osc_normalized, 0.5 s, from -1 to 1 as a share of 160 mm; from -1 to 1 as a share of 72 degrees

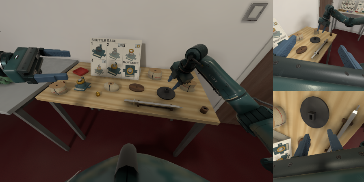R 547 -239 136, 31 12 -94, -90 -27 -33, 45. L 437 214 329, 28 -95 -17, -95 -24 -21, 110. Base. Head -4 42. Camera 113 -6 487, 74 -5 -67, -7 -100 0

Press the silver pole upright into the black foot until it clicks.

[-0.103, 0.255, -0.122, 0.163, 0.144, -0.186, 0.17, 0.000, 0.000, 0.000, 0.000, 0.000, 0.000, -1.00, 0.000, 0.000, 0.000, 0.000, 0.000]
